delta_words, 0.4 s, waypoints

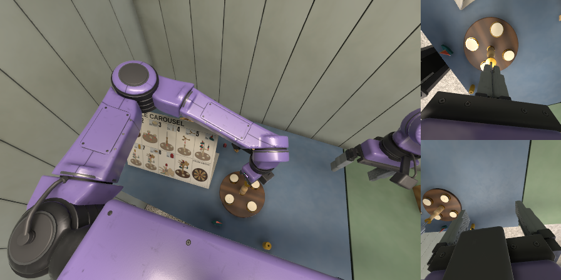R 434 438 184, 0 100 0, 96 0 -29, 94. L 141 524 189, 0 100 0, 83 0 56, 5. Base. Head 17 56. Camera 710, 0 83 56, 100 0 0

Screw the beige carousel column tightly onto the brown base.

R right 0 L down 1 cw 56 close 5 B500500500 E500500
